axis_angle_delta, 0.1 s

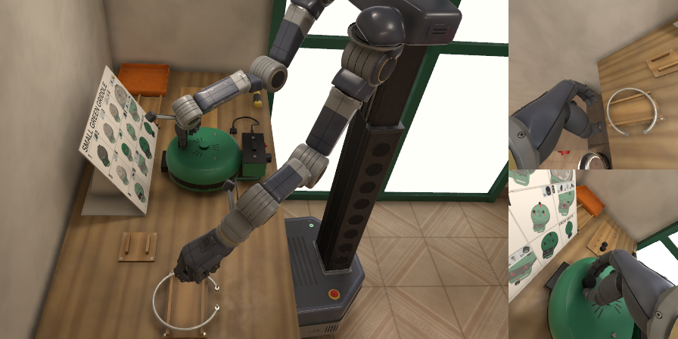R 508 -44 124, 0 0 -100, -4 -100 0, 31, tips 15 24 125, 24 70 126, 6 70 125, -10 40 66, -21 39 59. L 500 503 208, 0 0 -100, -99 -16 0, 42, tips 15 -18 124, 23 -75 126, 6 -75 125, -10 -40 66, -21 -39 60. Base. Camera 548 1085 1092, -18 -70 -69, -98 17 8

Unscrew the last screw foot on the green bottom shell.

right position: 0.0 0.0 0.0; rotation: -0.11 -0.53 0.84 0.4; gripper: 2.1; thumb: 0.0 0.4 0.0; index: 0.0 -0.6 0.0; middle: 0.0 -0.5 0.0; ring: 0.0 0.0 -0.1; little: 0.0 0.0 0.0
left position: 0.0 0.0 0.0; gripper: 4.2; thumb: 0.0 0.0 0.0; index: 0.0 0.0 0.0; middle: 0.0 0.0 0.0; ring: 0.0 0.0 0.0; little: 0.0 0.0 -0.1
base: 0.0 0.0 0.0
